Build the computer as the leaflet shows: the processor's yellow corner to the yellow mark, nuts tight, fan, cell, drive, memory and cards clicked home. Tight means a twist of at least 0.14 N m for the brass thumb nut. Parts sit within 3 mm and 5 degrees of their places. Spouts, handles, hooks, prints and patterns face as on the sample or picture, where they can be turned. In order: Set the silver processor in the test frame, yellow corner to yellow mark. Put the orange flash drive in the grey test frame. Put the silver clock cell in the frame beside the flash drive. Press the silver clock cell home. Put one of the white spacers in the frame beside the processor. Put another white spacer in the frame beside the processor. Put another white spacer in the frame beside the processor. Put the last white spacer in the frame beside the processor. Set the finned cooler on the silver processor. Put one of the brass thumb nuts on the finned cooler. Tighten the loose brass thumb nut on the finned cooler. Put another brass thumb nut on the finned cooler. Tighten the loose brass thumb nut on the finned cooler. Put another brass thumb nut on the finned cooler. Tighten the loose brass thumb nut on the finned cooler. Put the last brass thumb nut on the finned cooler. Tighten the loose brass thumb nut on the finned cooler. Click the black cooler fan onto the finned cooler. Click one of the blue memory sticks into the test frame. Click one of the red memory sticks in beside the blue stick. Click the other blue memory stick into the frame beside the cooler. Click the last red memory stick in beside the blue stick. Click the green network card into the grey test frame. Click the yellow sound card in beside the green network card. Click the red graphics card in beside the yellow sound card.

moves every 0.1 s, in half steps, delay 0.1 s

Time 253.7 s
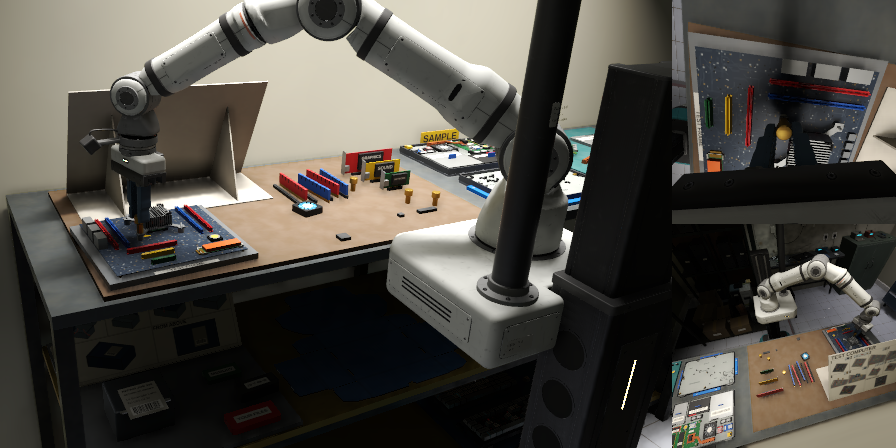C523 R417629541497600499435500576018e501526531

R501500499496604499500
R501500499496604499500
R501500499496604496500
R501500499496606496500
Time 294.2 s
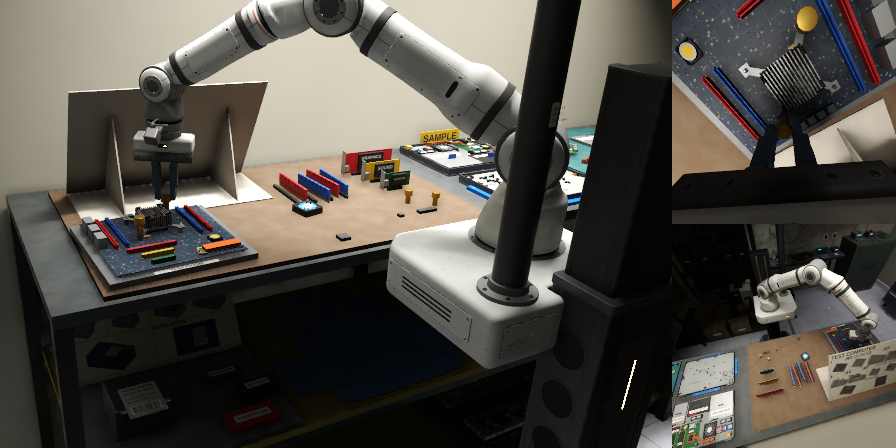C523 R423628569498600501400498503018e504527544

R499500499497604503500
R499500499497604503500
R499500499497604503500
R497500500497604503500
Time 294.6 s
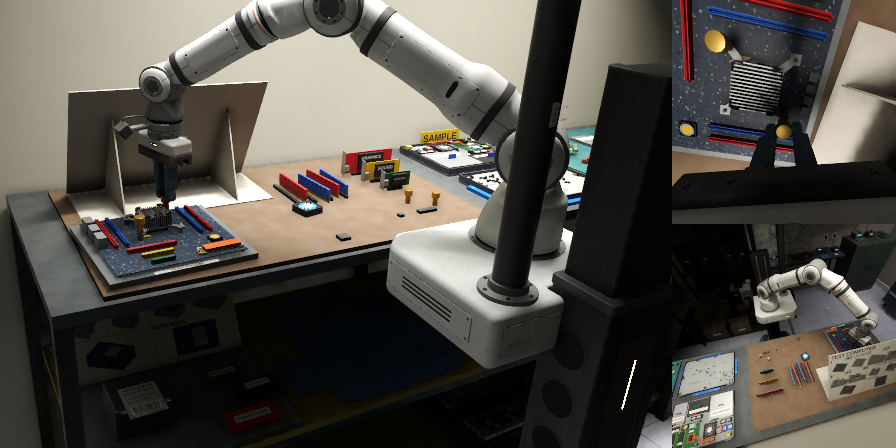C523 R423628569498600501431498572018e504527544

R497500500497604503500
R497500500497606503500
R497500500497606503500
R497500500497604503500
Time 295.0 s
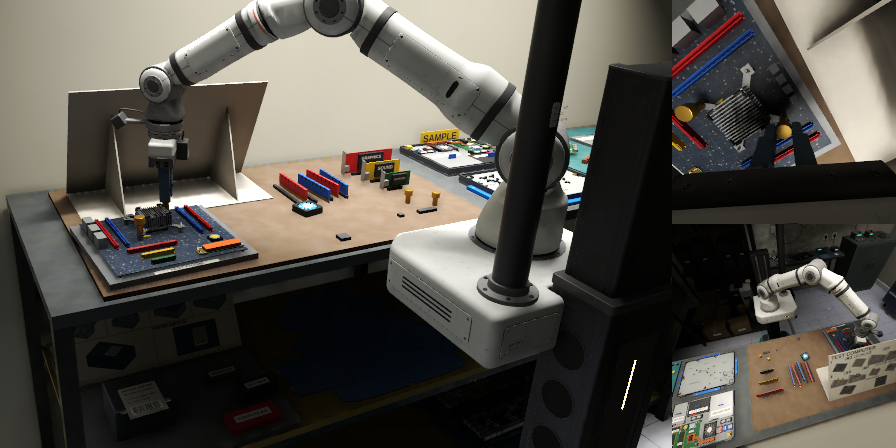C523 R423629569498600501502499600018e504527544

R497500500497604503500
R496500501497604503500
R497500503497604503500
R497500503497604503500
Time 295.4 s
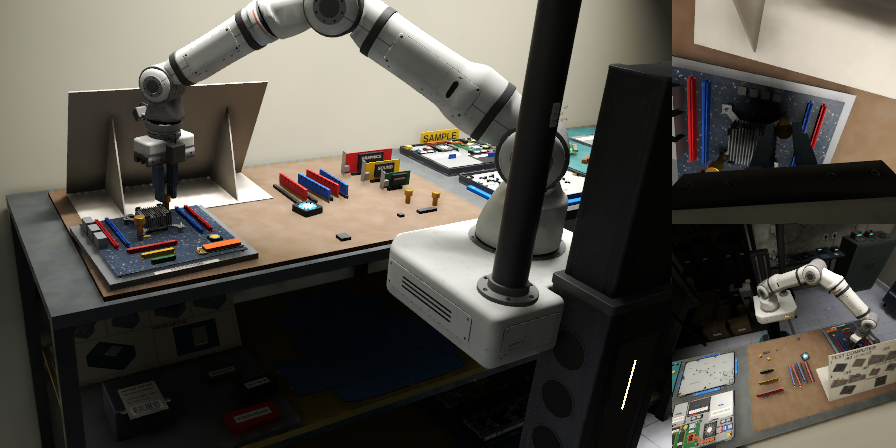C523 R423629569498600501571500570018e504527544

R497500503497604503500
R499500501497606503500
R499500501497606503500
R500500503497604503500
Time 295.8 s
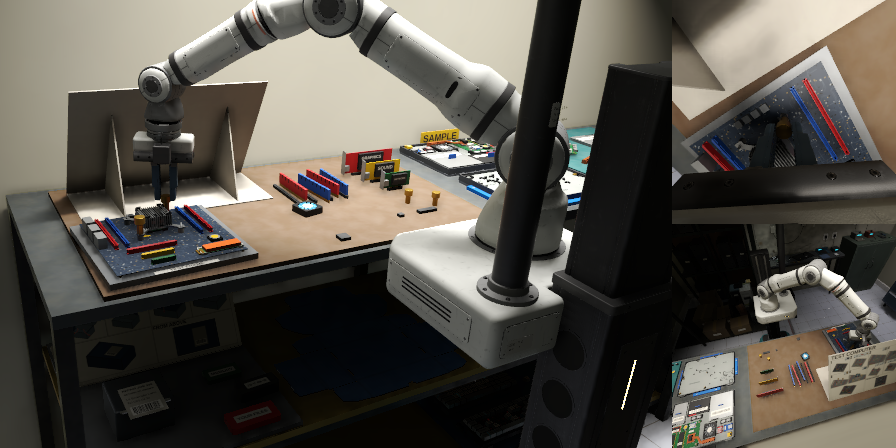C523 R423629569498600501600502500018e504527544

R500500503497604503500
R500500503497604503500
R500500503499604501500
R500500503499604501500
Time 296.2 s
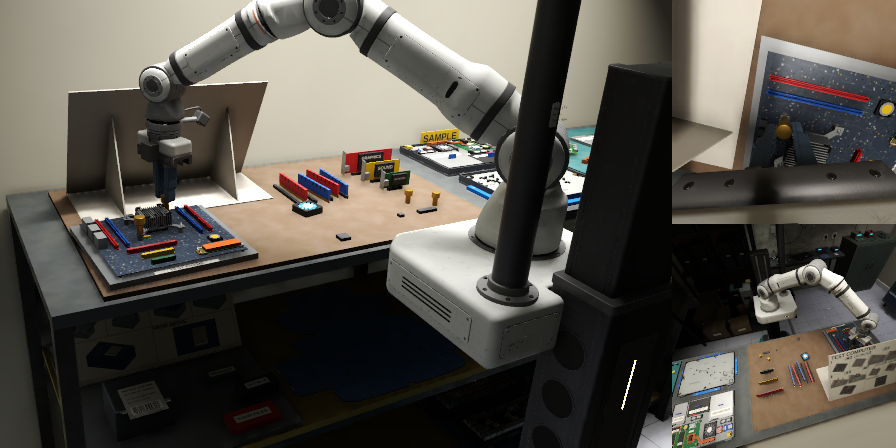C523 R423629569498600500571502430018e504527544

R500500503499606501500
R501500501499600501500
R501500501499572501500
R501500501499542501510
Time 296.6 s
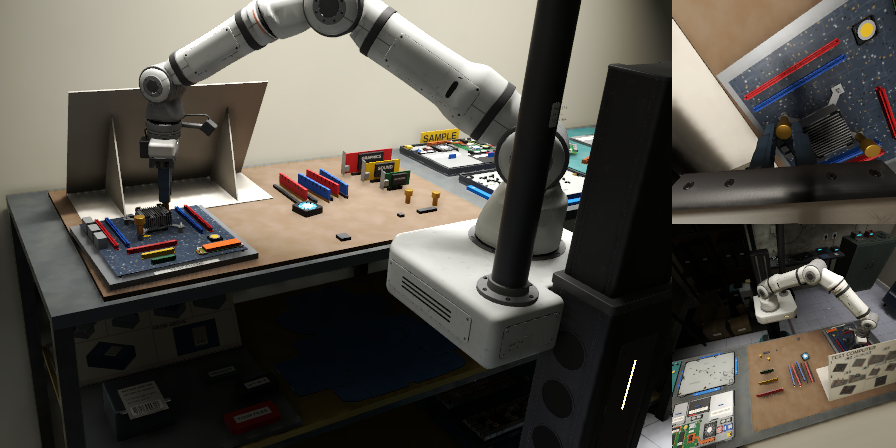C523 R423629569497600501506501400018e504527544

R501500501500520500508
hold
hold
R499498499500496500500
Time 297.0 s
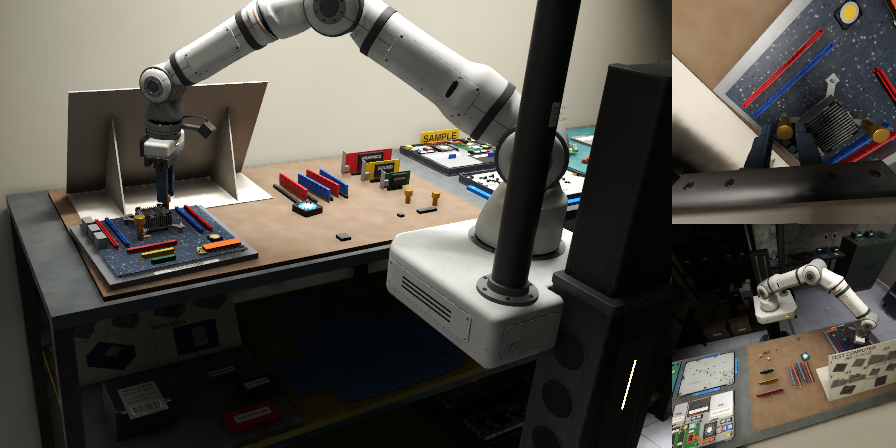C523 R423629569497600501492501400026e504527544

R500498500500476500500
R500500500500452500500
R500500500501422499500
R500500500504400499500
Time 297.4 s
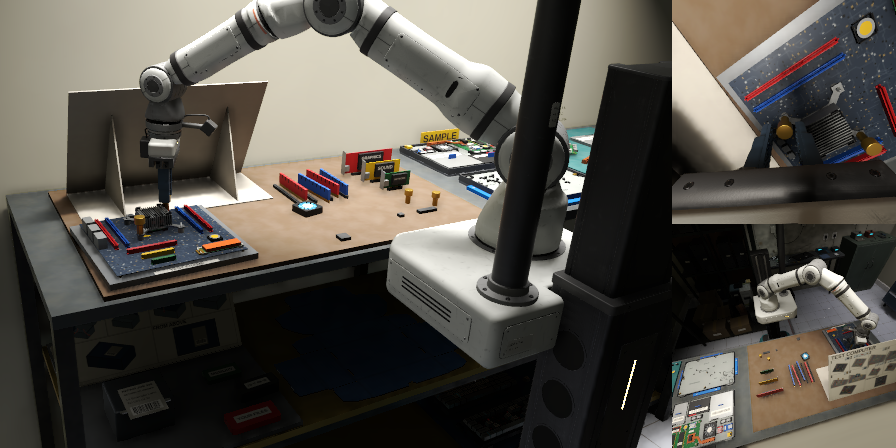C523 R423629569497600501518501402026e504527544

R501500499504390499500
R501498499501388499500
R500498500501388499500
R500500500504388499500
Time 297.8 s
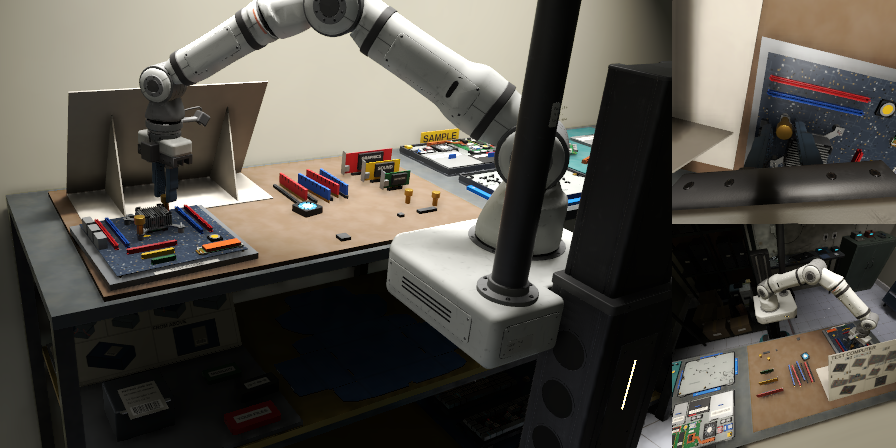C523 R423628569497600501584503445026e504527544

R500500500504388499500
R500500500503386497500
R500500500501386499500
R500500500503388500500
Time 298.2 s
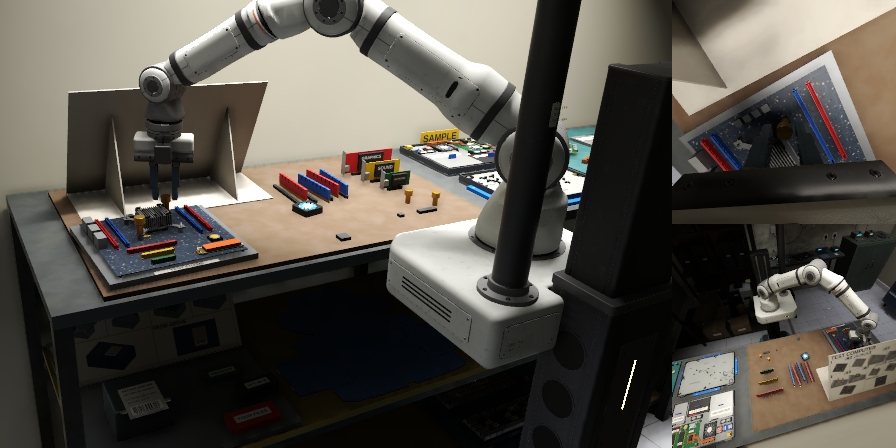C523 R423629569498600501597502526026e504527544

R500498500504388499500
R501498499504388499500
R500500500503388497500
R500500500503388497500
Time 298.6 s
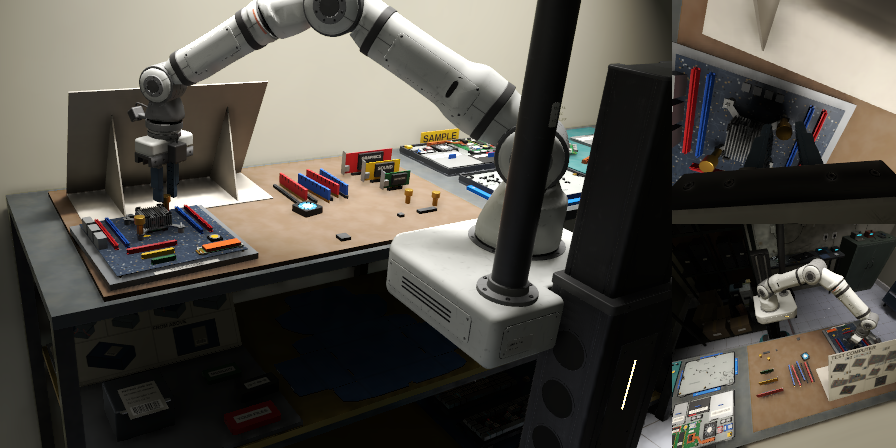C523 R423628569497600501546500589026e504527544

R500500500503388500500
R500500500503388500500
R501498499504388499500
R500500500504386499500
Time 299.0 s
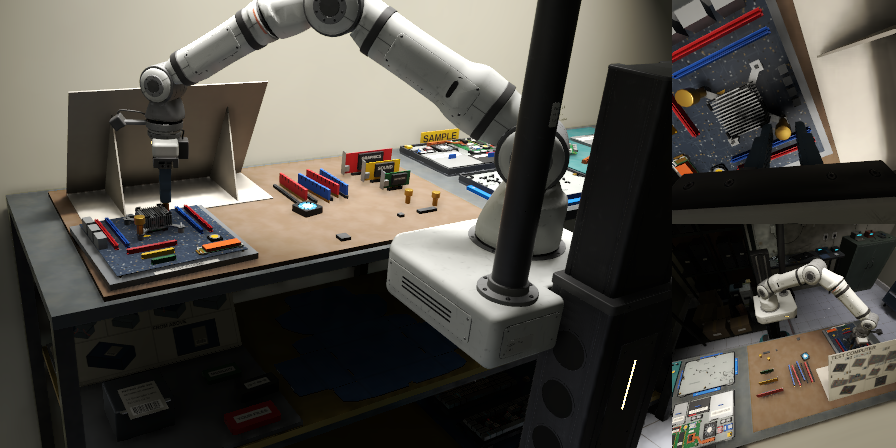C523 R423628569497600501465498594026e504527544

R500500500504386499500
R501500501503388497500
R501500499503388497500
R500500500503388500500
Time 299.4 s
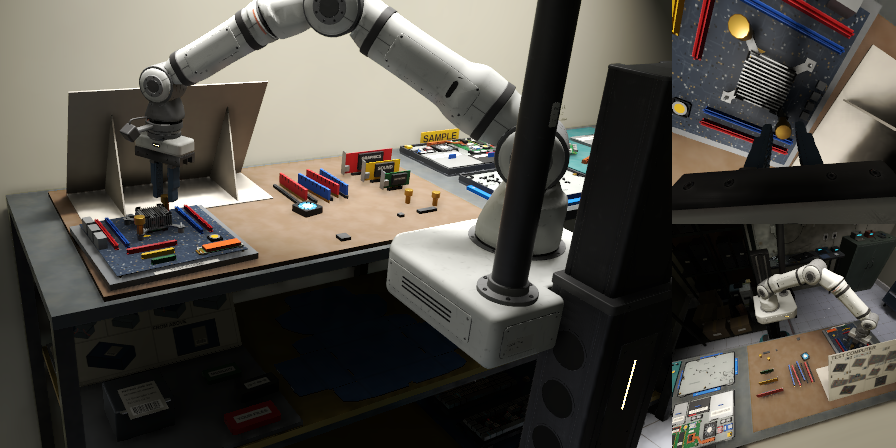C523 R423629569498600501407498536026e504527544

R500498500503388500500
R500498500504388499500
R500500500504388499500
R500500500501394499500
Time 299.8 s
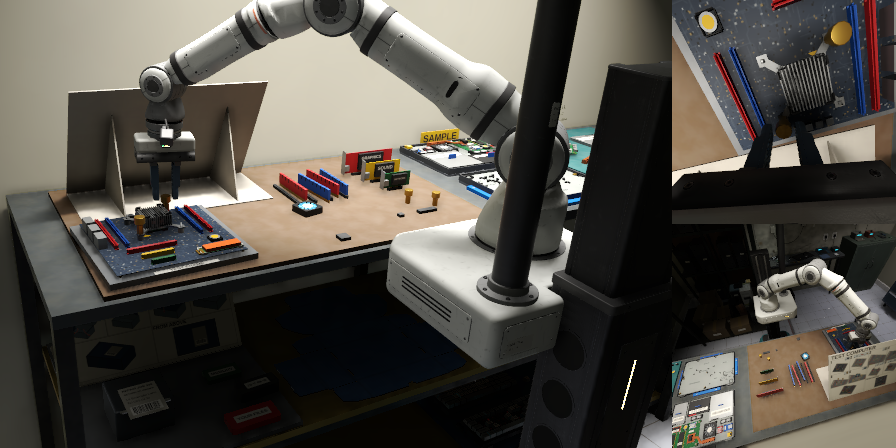C523 R423628569497600501411498455026e504527544

R500500500501422499500
R500500500501456499500
R501500499500480500500
hold
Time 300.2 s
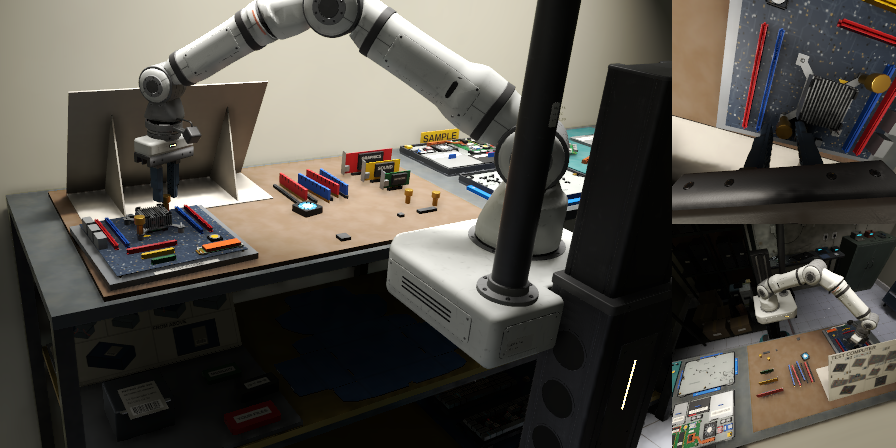C523 R423629569498600501443500418026e504527544

R500498500
R499498499500500500487
hold
R500500500
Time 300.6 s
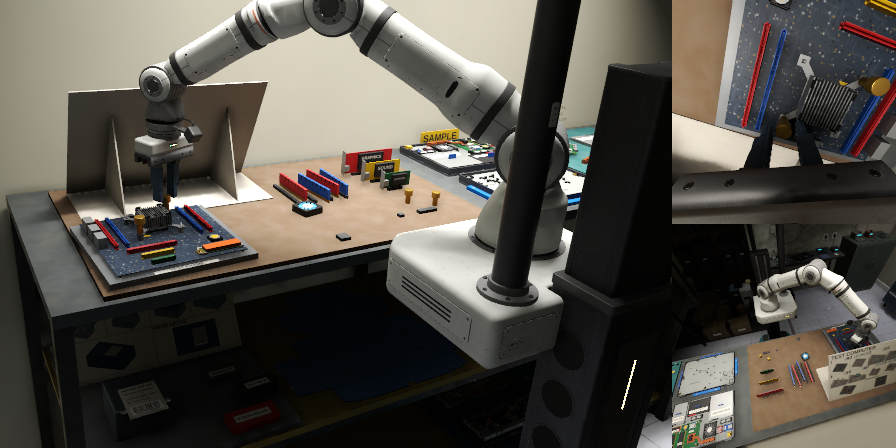C523 R423628569498600501444499417026e504527544

hold
hold
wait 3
R500500500500524500500
R500500500499550501500
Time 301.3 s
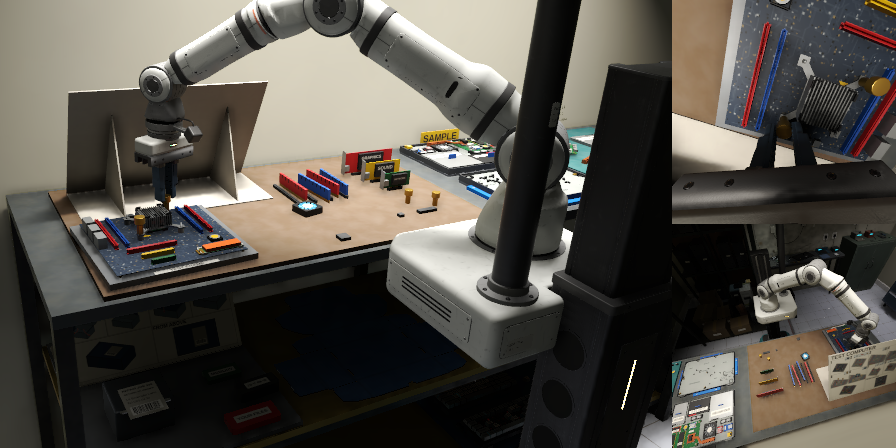C523 R423628569498600501444499417018e504527544

R500500500499576501500
R500500500499594501500
R500500500497602503500
R500500500496604501500
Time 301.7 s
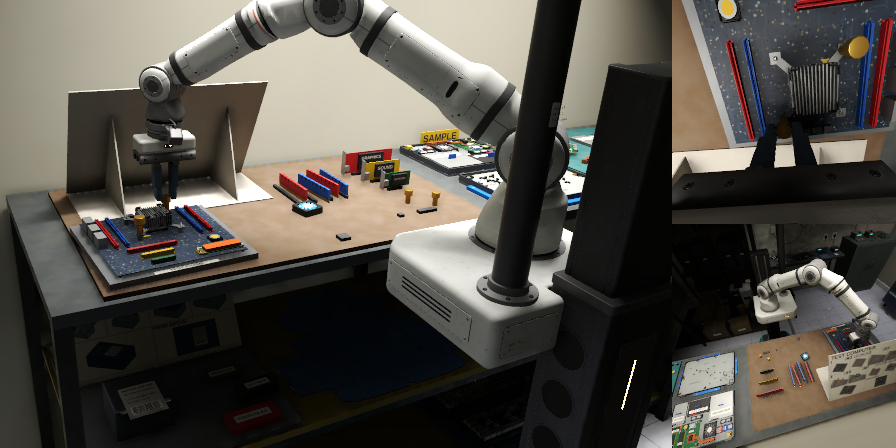C523 R423628569498600501410499456018e504527544

R500500500496606501500
R500500500497606503500
R499500499497604503500
R499500499497604503500
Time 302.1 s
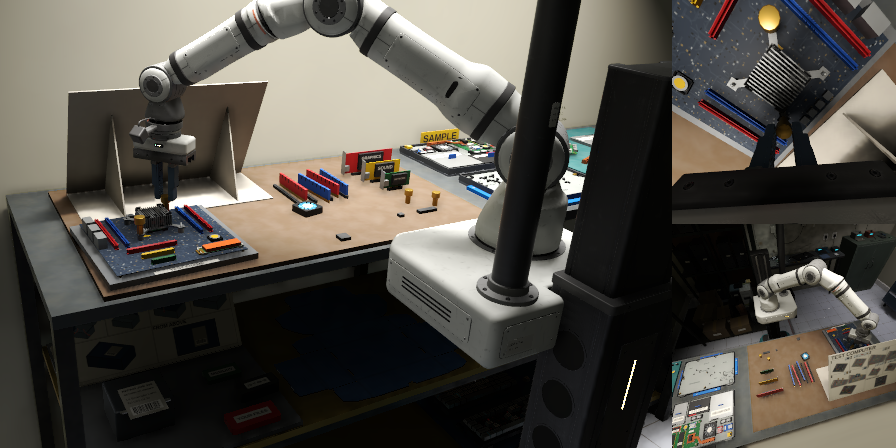C523 R423628569498600501405498532018e504527544

R499500499497604503500
R497500500497604503500
R497500500497604503500
R497500500497604503500
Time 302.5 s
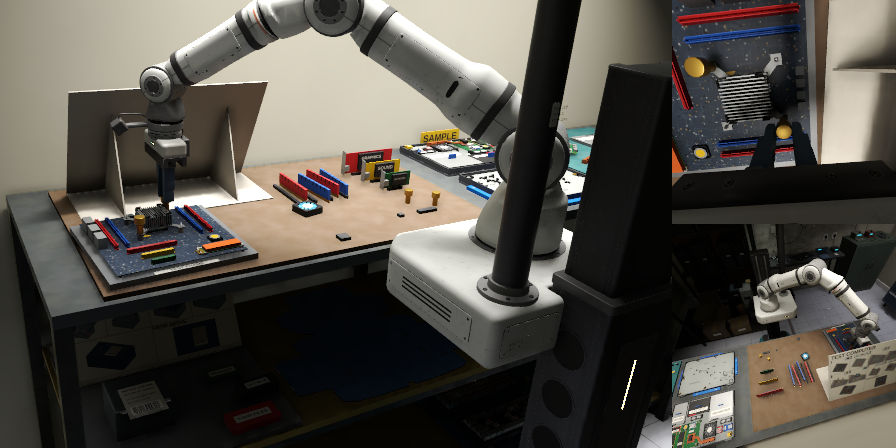C523 R423629569498600501455498589018e504527544

R497500500496604501500
R497500500496606501500
R499500501497606503500
R499500501497604503500
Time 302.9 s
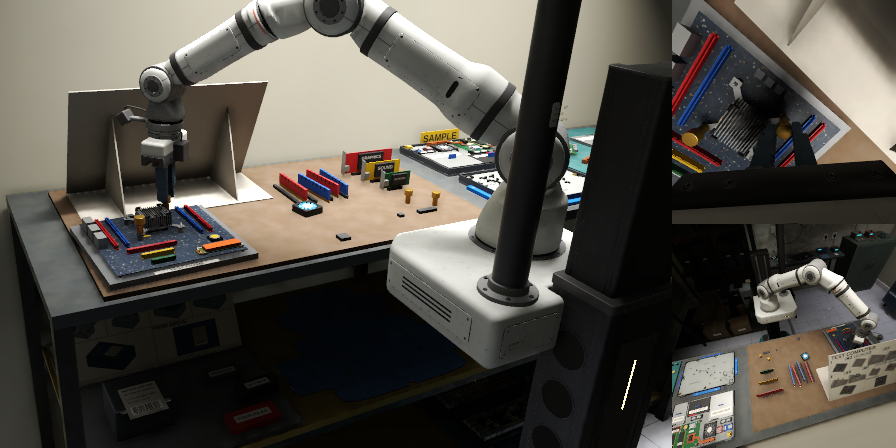C523 R423629569498600501531500595018e504527544

R499500501497604503500
R499500501496604501500
R499500501497604503500
R499500501497606503500
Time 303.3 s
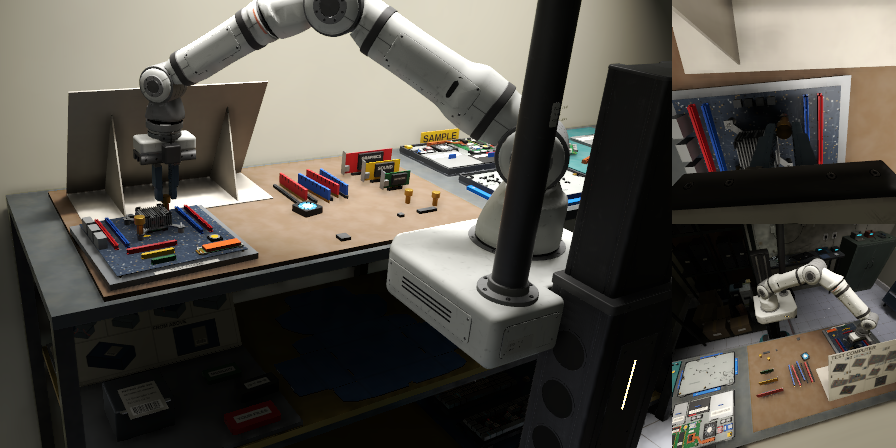C523 R423629569498600501589502547018e504527544

R499500501497606503500
R499500501497604503500
R499500501497604503500
R499500501497604503500
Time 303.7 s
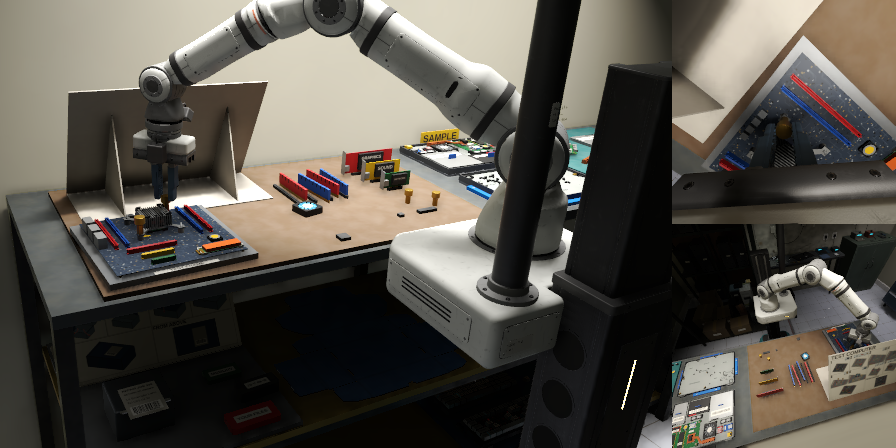C523 R423629569498600501596502471018e504527544

R500500503497604503500
R500500503499604501500
R500500503499604501500
R500500500499600501500
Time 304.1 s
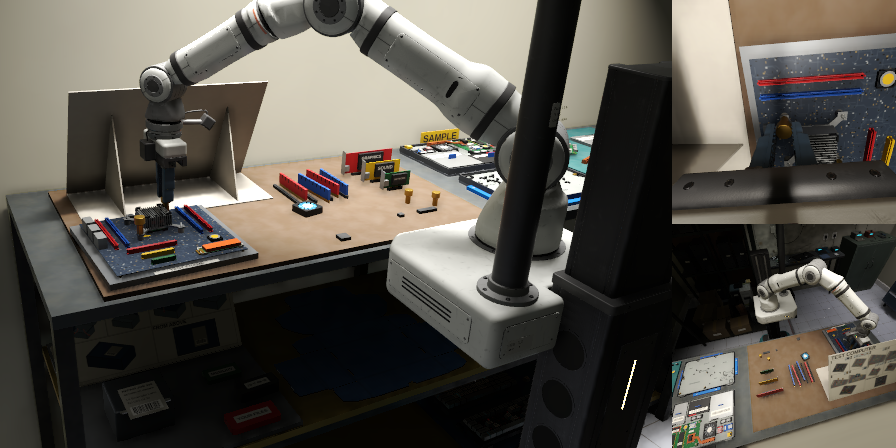C523 R423629569497600501548502412018e504527544

R500500500499574501500
R500500500499542501510
R500500500500518500509
R500500500500506500500
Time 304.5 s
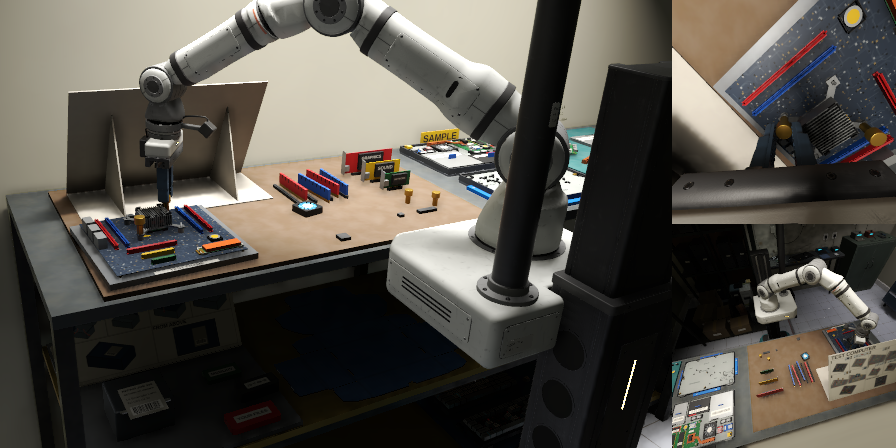C523 R423629569497600501495501400020e504526544

hold
R500498500500496500500
R500498500500476500500
R500500500501452499500
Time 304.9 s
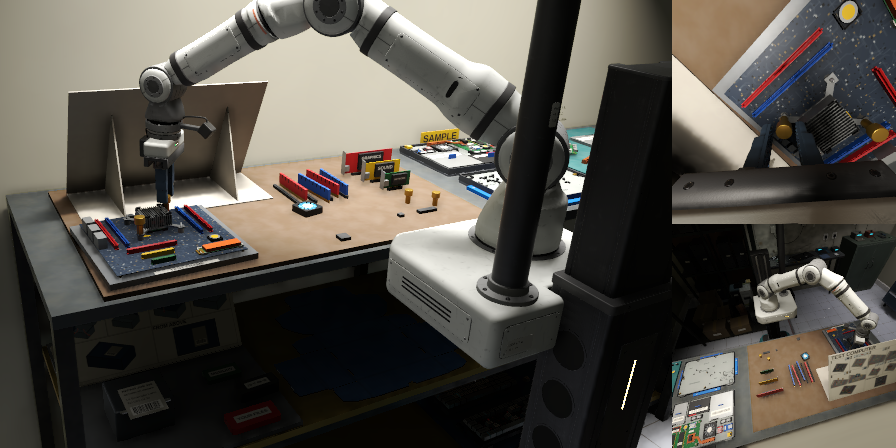C523 R423628569497600501493501400027e504527544

R501500501501422499500
R501500499501400499500
R500500500504390499500
R500500500504388499500
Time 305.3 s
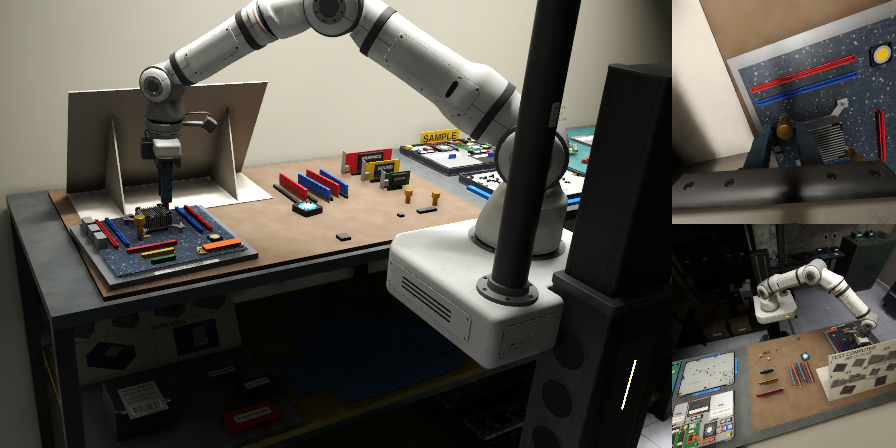C523 R423629569497600501545502411027e504527544

R500498500503388497500
R500498500501388499500
R500500500503388500500
R501500499503388500500
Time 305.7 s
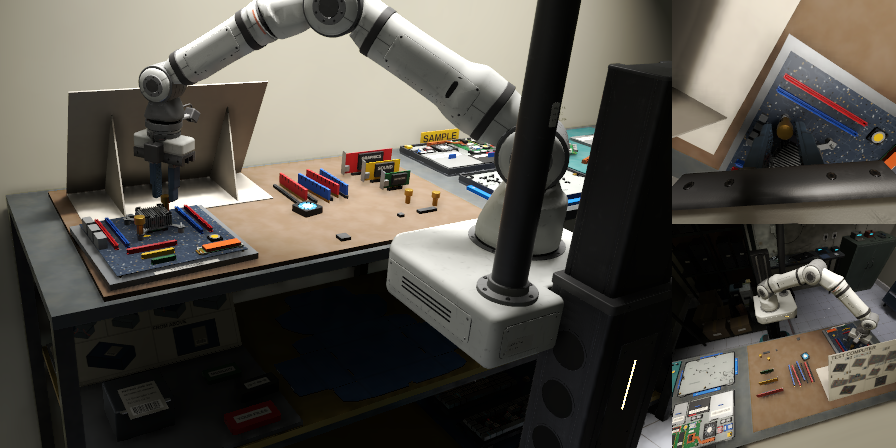C523 R423628569498600501596503473027e504527544

R501500499504386499500
R500500500504386499500
R500500500503388497500
R500498500503388497500
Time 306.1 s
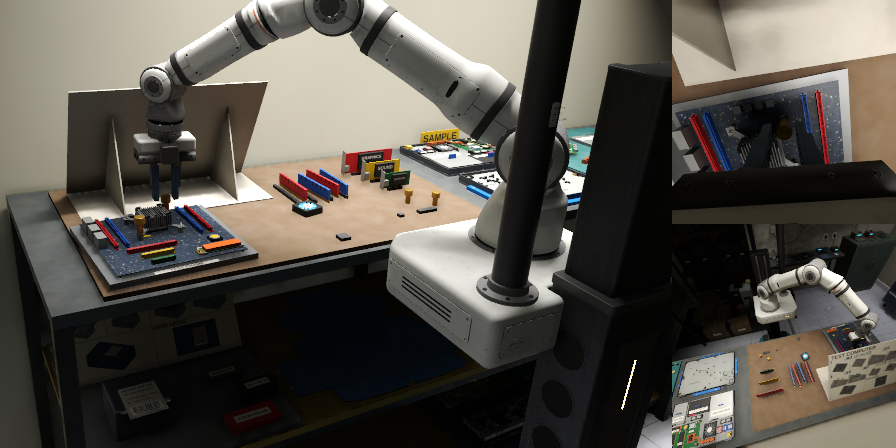C523 R423629569497600501584502554027e504526544

R500500500504388499500
R500500500503388500500
R501500499503388497500
R500498500504388499500
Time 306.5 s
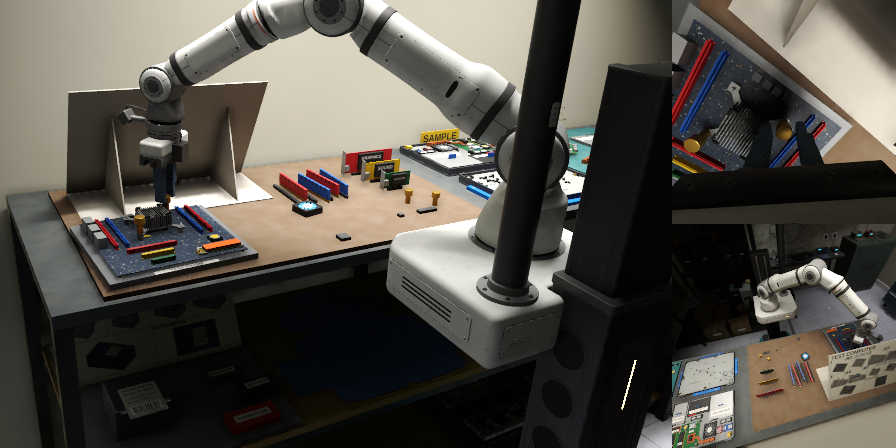C523 R423629569497600501516500599027e504527544

R500500500504388499500
R500498500504388499500
R500500500503386497500
R500500500501386499500
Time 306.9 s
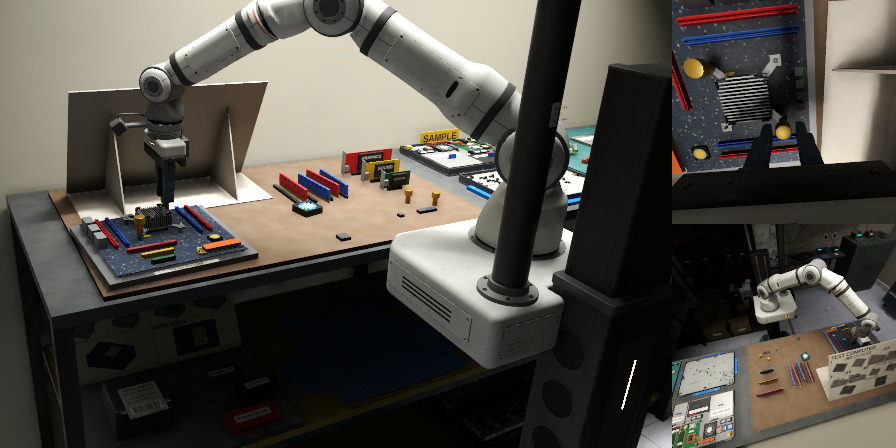C523 R423629569497600501438497578027e504527544

R500500500503388500500
R500498500503388500500
R501498499504388499500
R500500500504388499500
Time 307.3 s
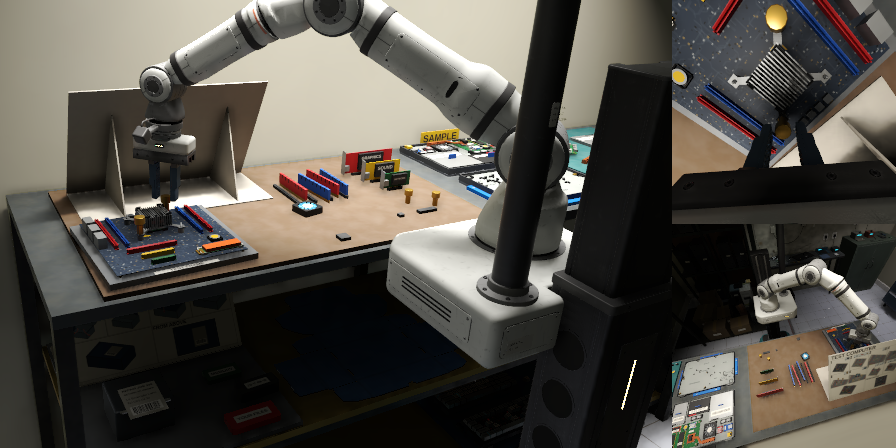C523 R423628569497600501400497506027e504527544

R500500500504388499500
R500500500503394497500
R501500499501422499500
R500500500500456500500
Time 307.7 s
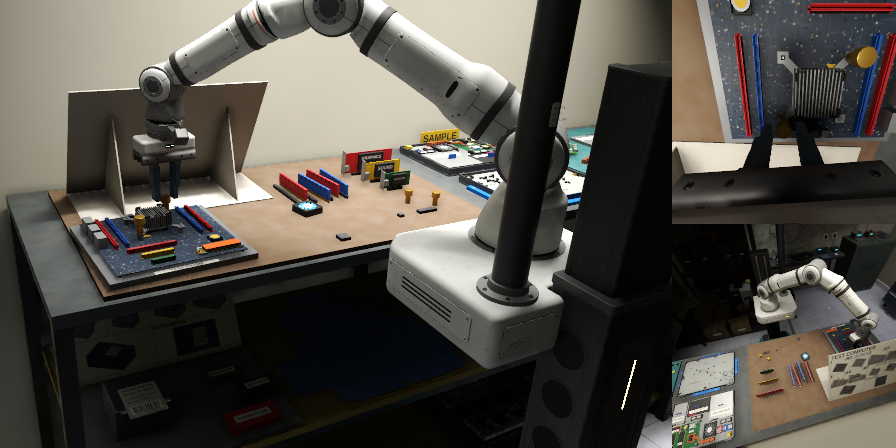C523 R423629569498600501427499431027e504527544

R501498501500480500500
hold
R500500500
R500500500500502500487
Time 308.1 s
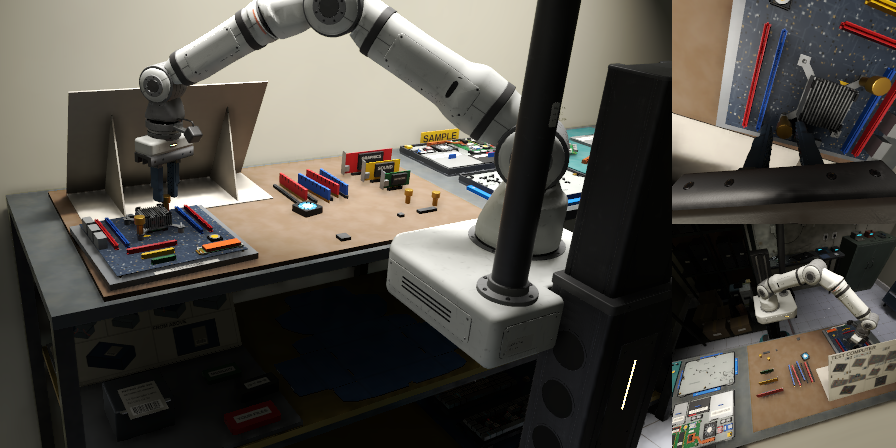C523 R423628569498600501444499417027e504527544

hold
hold
hold
hold
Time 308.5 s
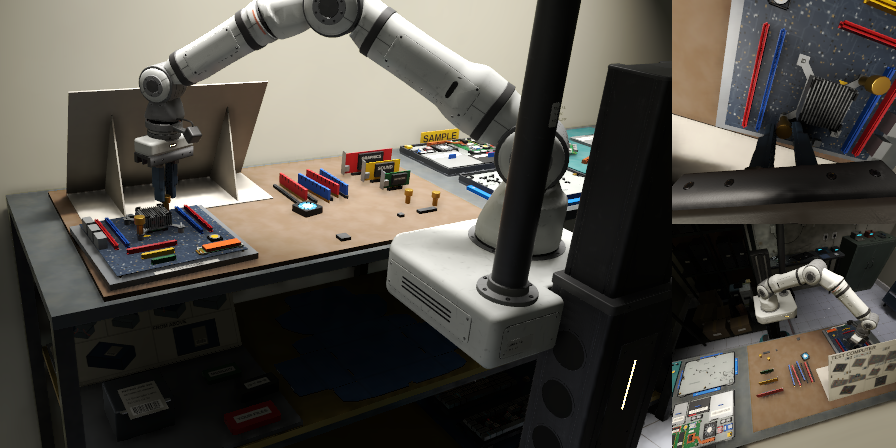C523 R423629569498600501443499418018e504527544

hold
R500500500500500500495
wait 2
R500500500500522500500
R500500500499550501500
R500500500499578501500
R500500500497600503500
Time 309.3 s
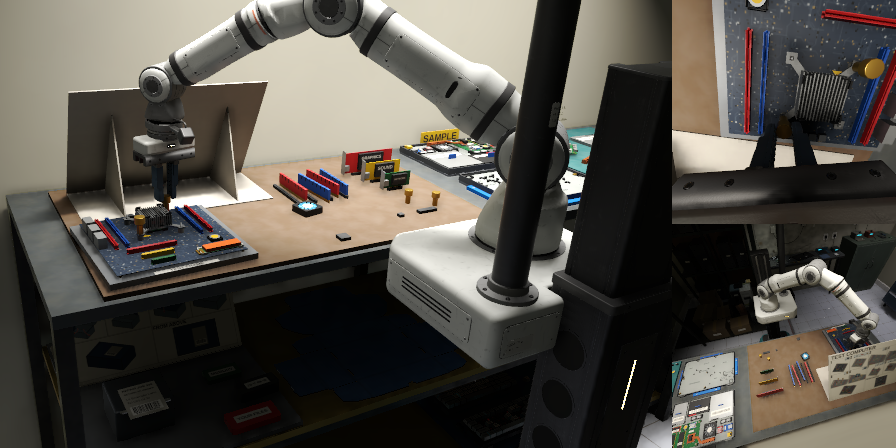C523 R423629569498600501425499434018e504527544

R500498500497610503500
R500498500496612501500
R500498500496612501500
R499498499497612503500
